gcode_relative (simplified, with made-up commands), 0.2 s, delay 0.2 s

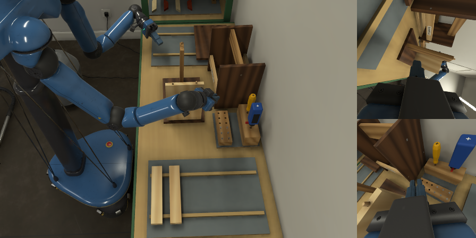R 704 -140 225, 58 56 -59, 64 -76 -11, 6. L 459 319 144, 59 -73 -35, 22 -27 94, 0. Base. Camera 526 -1026 1278, 1 59 -80, 100 -2 0

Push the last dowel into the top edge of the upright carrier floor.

T1 G91 G1 X-32.3 Y0.9 Z34.7 A-1.7 B-1.4 C-3.0 S0.0
